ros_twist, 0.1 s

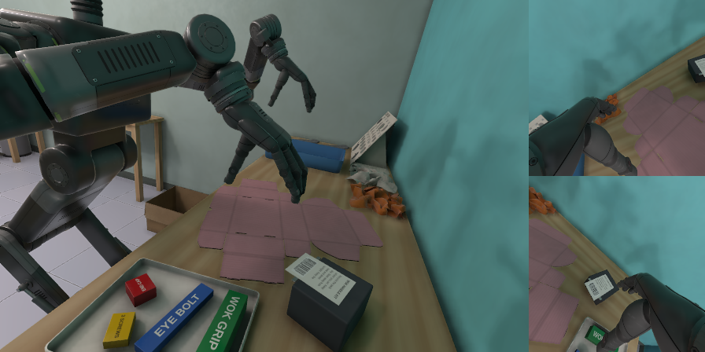R 527 -224 247, 0 0 -100, 100 0 0, 96, tips 15 -12 123, 21 106 124, 4 106 125, -13 107 122, -28 104 102. L 510 184 340, 0 0 -100, -100 0 0, 96, tips 15 12 123, 21 -106 124, 4 -106 125, -13 -107 122, -28 -104 102. Base. Camera 595 -620 423, -15 92 -37, 97 21 12

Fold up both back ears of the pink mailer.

right_twist: {linear: {x: 0.015, y: 0.000, z: -0.008}, angular: {x: 0.00, y: 0.00, z: 0.00}}
right_gripper: {position: 0.096}
right_thumb: {thumb_x: 0.000, thumb_y: 0.000, thumb_z: 0.000}
right_index: {index_x: 0.000, index_y: 0.000, index_z: 0.000}
right_middle: {middle_x: 0.000, middle_y: 0.000, middle_z: 0.000}
right_ring: {ring_x: 0.000, ring_y: 0.000, ring_z: 0.000}
right_little: {little_x: 0.000, little_y: 0.000, little_z: 0.000}
left_twist: {linear: {x: 0.016, y: 0.000, z: -0.008}, angular: {x: 0.00, y: 0.00, z: 0.00}}
left_gripper: {position: 0.096}
left_thumb: {thumb_x: 0.000, thumb_y: 0.000, thumb_z: 0.000}
left_index: {index_x: 0.000, index_y: 0.000, index_z: 0.000}
left_middle: {middle_x: 0.000, middle_y: 0.000, middle_z: 0.000}
left_ring: {ring_x: 0.000, ring_y: 0.000, ring_z: 0.000}
left_little: {little_x: 0.000, little_y: 0.000, little_z: 0.000}
cmd_vel: {linear: {x: 0.000, y: 0.000}, angular: {z: 0.00}}
